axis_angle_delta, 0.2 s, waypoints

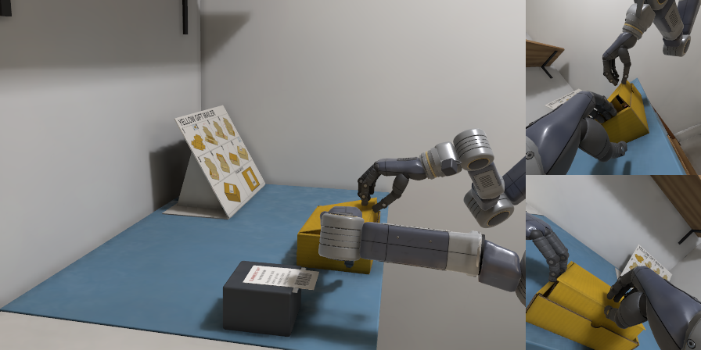R 557 -18 940, 47 -4 -88, 88 -6 47, 12, tips 14 33 124, 21 59 124, 4 62 124, -13 60 121, -27 60 109. L 586 125 884, 5 -62 -79, -10 78 -62, 51, tips 15 -14 124, 21 -79 125, 4 -81 126, -13 -80 122, -27 -82 109. Base. Camera 489 1181 1253, 25 -95 -21, -97 -25 1

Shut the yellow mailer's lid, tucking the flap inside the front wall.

right position: 0.5 0.0 0.5; rotation: 0.09 1.00 0.00 2.1; gripper: 0.5; thumb: 0.1 0.6 -0.2; index: 0.0 0.0 0.0; middle: 0.0 0.0 0.1; ring: 0.0 0.1 0.0; little: 0.0 0.0 0.0
left position: -0.1 -0.1 -1.2; rotation: 0.85 0.51 -0.13 2.2; gripper: 3.6; thumb: 0.0 0.0 -0.1; index: 0.0 0.0 0.0; middle: 0.0 1.7 -0.3; ring: 0.0 0.0 0.0; little: 0.0 0.0 0.0
base: 0.0 0.0 0.0
